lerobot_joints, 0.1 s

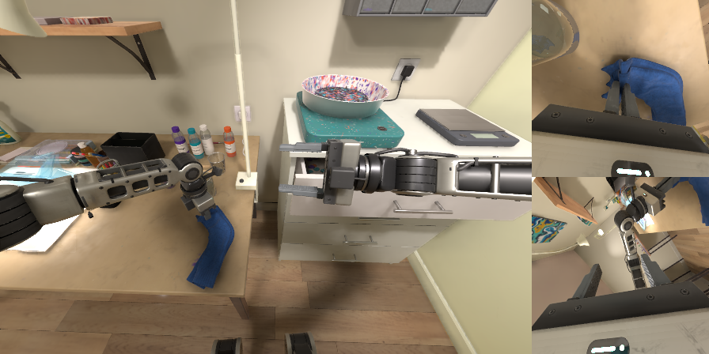R joints 99 68 -119 130 33 17 159, 375 -60 1049, 27 96 -10, -43 2 -90, 70. L joints 68 35 -90 85 73 -76 0, 472 170 773, 0 0 -100, -79 -61 0, 6. Torso joints 398. Base. Camera 122 -5 1274, 72 -5 -70, -7 -100 0
{"right_j1.pos": 99.2, "right_j2.pos": 68.4, "right_j3.pos": -118.9, "right_j4.pos": 130.0, "right_j5.pos": 32.7, "right_j6.pos": 16.7, "right_j7.pos": 158.9, "right_grip.pos": 64, "left_j1.pos": 68.4, "left_j2.pos": 35.5, "left_j3.pos": -90.4, "left_j4.pos": 85.5, "left_j5.pos": 73.1, "left_j6.pos": -75.8, "left_j7.pos": 0.1, "left_grip.pos": 6, "t1.pos": 397.5, "forward.pos": 0.0, "left.pos": 0.0, "turn_left.pos": 0.0}

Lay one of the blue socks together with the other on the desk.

{"right_j1.pos": 99.1, "right_j2.pos": 68.4, "right_j3.pos": -118.9, "right_j4.pos": 130.0, "right_j5.pos": 32.7, "right_j6.pos": 16.7, "right_j7.pos": 158.8, "right_grip.pos": 64, "left_j1.pos": 71.5, "left_j2.pos": 38.1, "left_j3.pos": -87.5, "left_j4.pos": 93.2, "left_j5.pos": 74.8, "left_j6.pos": -81.7, "left_j7.pos": 11.1, "left_grip.pos": 6, "t1.pos": 397.8, "forward.pos": 0.0, "left.pos": 0.0, "turn_left.pos": 0.0}
